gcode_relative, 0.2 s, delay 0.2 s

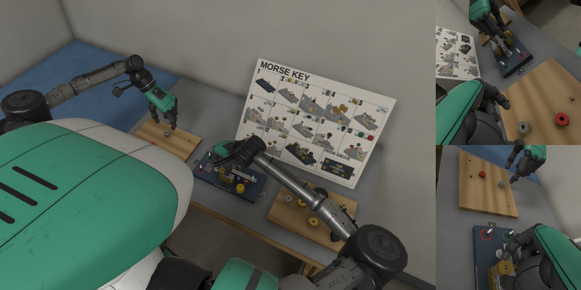R 460 8 74, 0 0 -100, 60 80 0, 8, tips 9 31 125, 21 64 125, 7 44 70, -10 41 63, -21 40 57. L 541 268 78, 0 0 -100, 3 100 0, 32, tips 15 -15 124, 15 -79 126, 6 -44 74, -10 -40 66, -21 -39 59. Base. Camera -45 -220 849, 58 28 -77, 44 -90 1

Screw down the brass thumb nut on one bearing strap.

T1 G91 G1 X0.0 Y0.0 Z0.0 A0.0 B0.0 C0.0 S6.7
T1 M100 (thumb) -2.8 -11.9 2.8
T1 M100 (index) -1.4 11.2 1.9
T2 G91 G1 X0.0 Y0.0 Z0.0 A0.0 B0.0 C0.0 S32.4
